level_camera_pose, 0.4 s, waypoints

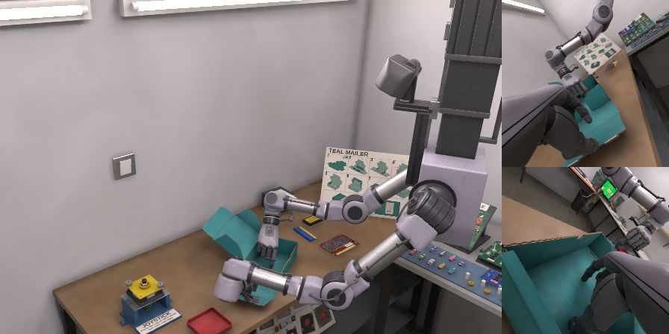R 92 1101 1604, -14 99 -2, -3 -2 -100, 41, tips 15 8 124, 24 84 125, 5 44 74, -11 40 66, -27 38 59. L 22 1065 1355, 13 92 37, -31 39 -86, 15, tips 15 -24 126, 22 -64 125, 5 -43 74, -11 -40 66, -27 -38 60. Base. Camera 1119, 1 40 92, 100 -2 0
R523775651486599498497498400041t500500500i500500500m500500500r500500500l500500500 L505766589513592537469539414015t500500500i500500500m500500500r500500500l500500500 B500500500

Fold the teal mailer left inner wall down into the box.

R524780651486599498497498400042t498500501i500503500 L508760594514592538469540414002t501487497
